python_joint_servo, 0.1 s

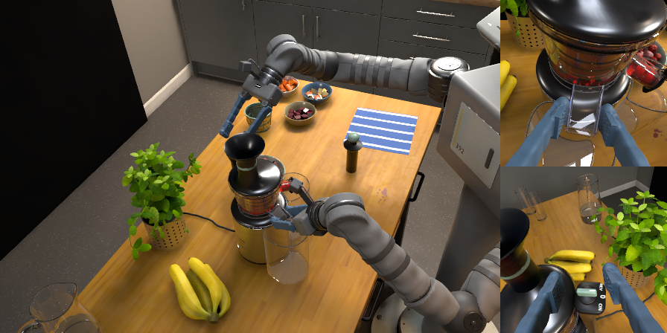R joints 84 43 -51 96 -134 86 -6, 698 -181 357, 72 41 -56, 49 -87 0, 47. L joints 60 21 -37 96 -140 96 -41, 628 -9 198, 33 -69 -64, -90 -43 -1, 36. Camera 847 754 1119, -14 -72 -68, -96 27 -9
right.servo_j([1.469, 0.758, -0.892, 1.680, -2.344, 1.496, -0.109])
right.gripper.move(0.047)
left.servo_j([1.039, 0.359, -0.641, 1.683, -2.446, 1.681, -0.710])
left.gripper.move(0.036)

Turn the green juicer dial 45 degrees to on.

right.servo_j([1.461, 0.756, -0.893, 1.680, -2.349, 1.487, -0.104])
left.servo_j([1.038, 0.357, -0.641, 1.683, -2.449, 1.680, -0.704])
left.gripper.move(0.026)
